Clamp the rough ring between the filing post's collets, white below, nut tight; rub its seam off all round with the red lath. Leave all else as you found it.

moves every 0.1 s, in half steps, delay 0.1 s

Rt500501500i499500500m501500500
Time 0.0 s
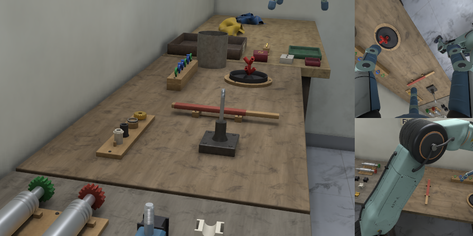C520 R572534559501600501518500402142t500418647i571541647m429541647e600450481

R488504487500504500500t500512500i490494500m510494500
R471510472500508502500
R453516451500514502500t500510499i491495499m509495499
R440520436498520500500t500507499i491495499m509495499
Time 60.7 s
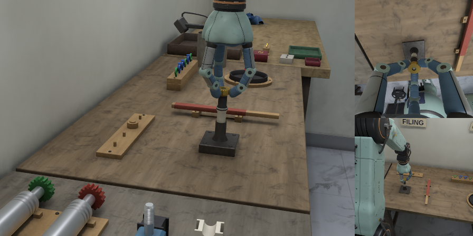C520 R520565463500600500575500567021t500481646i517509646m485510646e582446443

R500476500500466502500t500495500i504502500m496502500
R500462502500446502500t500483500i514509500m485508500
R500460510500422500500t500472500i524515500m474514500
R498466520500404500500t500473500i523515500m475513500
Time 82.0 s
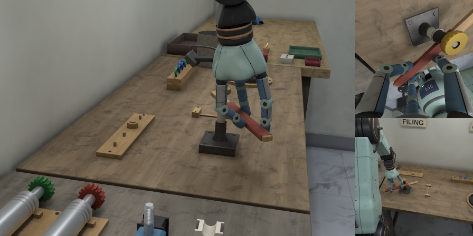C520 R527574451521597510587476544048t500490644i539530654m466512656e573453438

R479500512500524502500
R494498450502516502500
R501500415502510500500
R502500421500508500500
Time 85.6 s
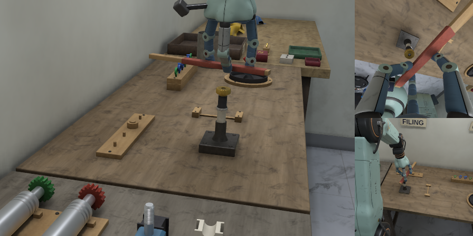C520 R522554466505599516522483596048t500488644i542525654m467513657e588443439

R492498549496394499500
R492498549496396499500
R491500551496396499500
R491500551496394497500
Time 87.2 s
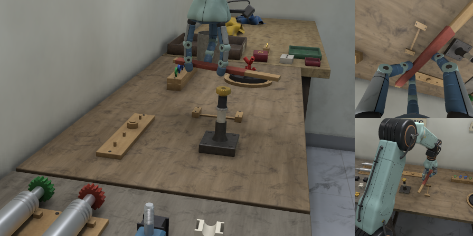C520 R514565508499600499474499403048t500488644i542525654m467513657e574458465

R498578510502474500500
R501556504502492500500
R502528500
hold
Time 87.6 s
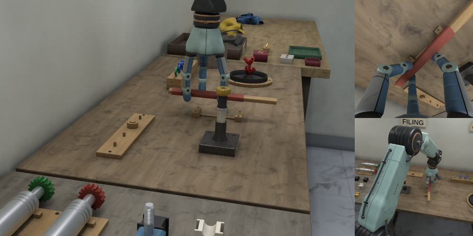C520 R514583512500600500498500400048t500488644i542525654m467513657e568467469

R500500498
hold
R498502500
R498510498500508500500
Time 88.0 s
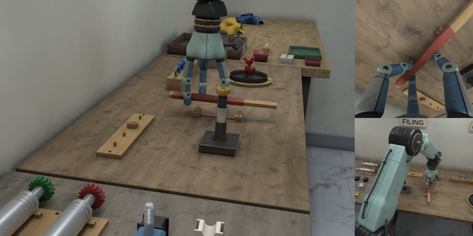C520 R514583511499600501498501400048t500488644i542525654m467513657e567467469

R499518494498514500500
R501522494498510500500
R500520498500506500500
R500514500
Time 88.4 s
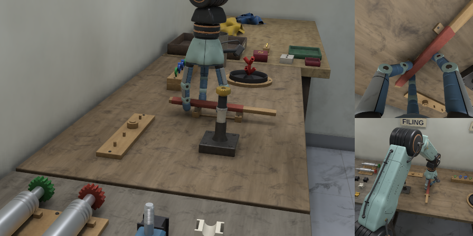C520 R514587511500600500491500400048t500488644i542525654m467513657e566469470

hold
R500500500
hold
Rt500494500i509505500m489506500
Rt500486499i516509497m488509499
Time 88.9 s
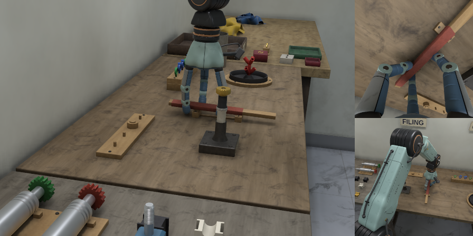C520 R514588511499600500490500400048t500488644i542525654m467513657e566469470

Rt500488497i509504496m494510498
Rt500481501i509504496m494510498
Rt500489503i508504495m493508497
Rt500494504i503502497m492505497
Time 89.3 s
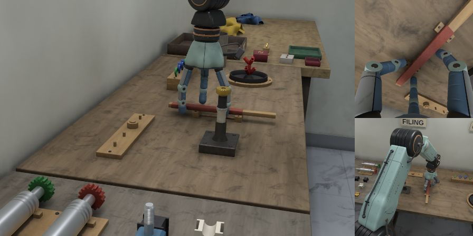C520 R514588511499600500490500400083t500468644i556532650m455526655e566469470

Rt500500502i500500497m492505496
Ri496498498m492505496
Rm492505495
Rm495503496
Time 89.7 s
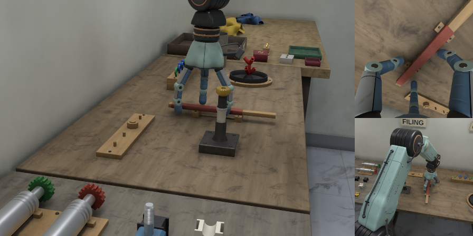C520 R514588511499600500490500400088t500467646i554532647m448531651e566469470

Rm499500497
Rm502499498
hold
R500496500
R500476500
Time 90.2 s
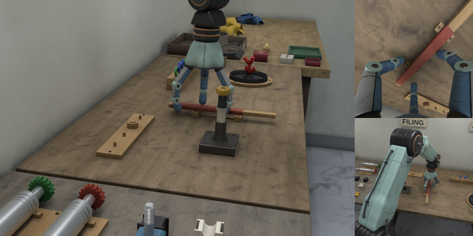C520 R514588511499600500490500400087t500467646i553531647m447531647e566469470

R504454501
R525440499
R550438496
R575452493
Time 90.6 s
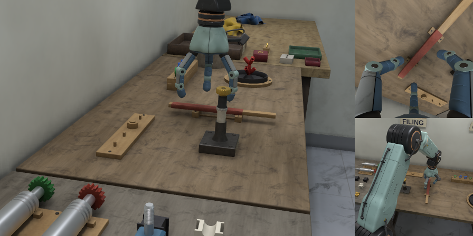C520 R517578510499600500490500400087t500468646i553531647m447531647e570464468

R591472493
R598486492
R600490492
R596492491
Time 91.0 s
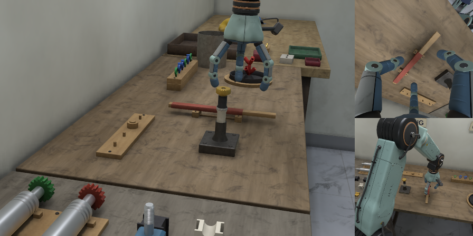C520 R539572508499600500490500400087t500468646i553531647m447531646e584450463

R588492492
R569494494
R548496496
R525498499
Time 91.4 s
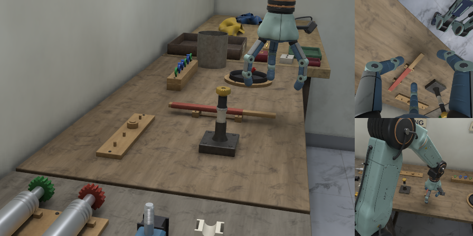C520 R555571506499600500490500400087t500468646i553531647m447531646e591445460

R508498500
hold
hold
hold
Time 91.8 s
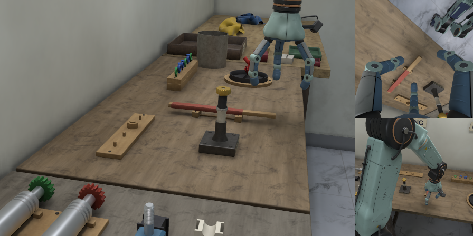C520 R556570506499600500490500400087t500468646i553531647m447531646e592444460

hold
hold
hold
hold
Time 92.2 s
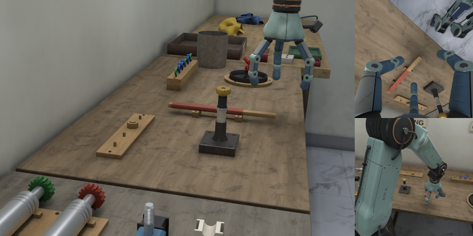C520 R556570506500600500490500400087t500468646i553531647m447531646e592444460

hold
hold
hold
hold
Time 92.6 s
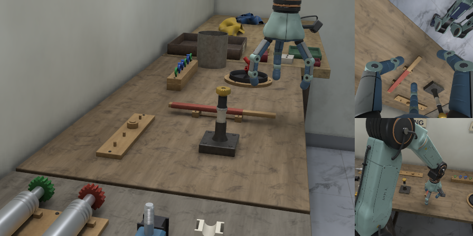C520 R556570506500600500490500400087t500468646i553531647m447531646e592444460

done
